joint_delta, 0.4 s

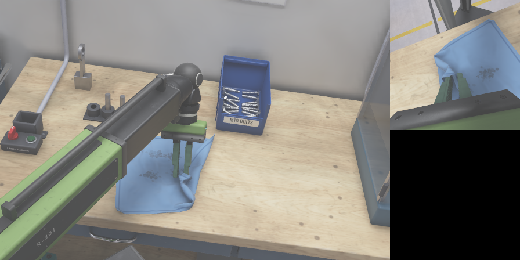R joints 69 205 -13 -110 158, 222 -615 35, -32 25 -91, 75 65 -9, 16. Torso joints 668. Camera -464 24 987, 54 -53 -65, -63 -77 10

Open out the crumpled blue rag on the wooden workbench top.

R437470345545497505
